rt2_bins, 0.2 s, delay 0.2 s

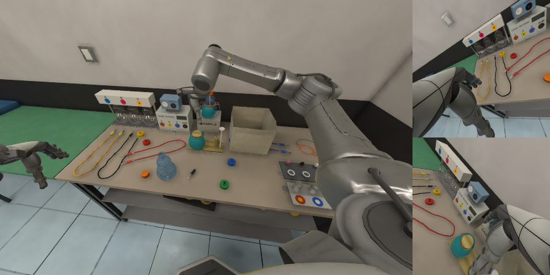R 666 -143 253, 0 0 -100, 100 0 0, 73, tips 9 -10 133, 17 112 134, 6 47 81, -11 44 71. L 556 381 209, 0 0 -100, -100 0 0, 104, tips 9 10 133, 25 -112 135, 6 -113 135, -11 -113 131. Base. Head -18 42. Camera 135 -25 602, 71 -23 -67, -31 -95 0

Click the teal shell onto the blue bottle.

0 120 103 127 128 128 117 120 129 134 128 128 123 128 128 128 128 128 128 128 136 101 128 128 128 123 25 129 126 127 128 129 128 128 130 128 128 130 128 128 128 128 128 128
